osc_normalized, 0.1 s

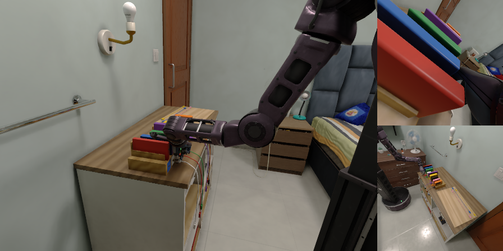R 224 -556 811, 3 -4 -100, -70 -71 1, 11, tips 12 28 104, 20 51 105, 5 52 105, -8 36 47, -18 35 43. Base. Camera 522 79 1214, -44 -83 -34, -89 46 3

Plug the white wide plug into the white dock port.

[0.000, -0.004, 0.002, 0.000, 0.000, 0.000, 1.00, 0.000, 0.000, 0.000, 0.000, 0.000, 0.000, 0.000, 0.000, 0.000, 0.000, 0.000, 0.000, 0.000, 0.000, 0.000, 0.000, 0.000, 0.000]
